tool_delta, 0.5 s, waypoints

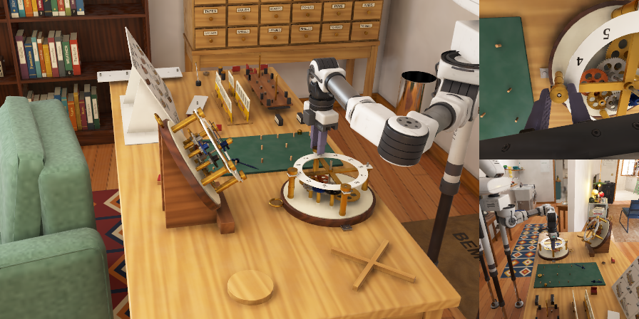R 231 739 1447, 0 100 -1, 39 -1 -92, 26. Base. Camera 848, 1 48 88, 100 -2 0

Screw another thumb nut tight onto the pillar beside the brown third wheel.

R500499500500500501515 B500500500
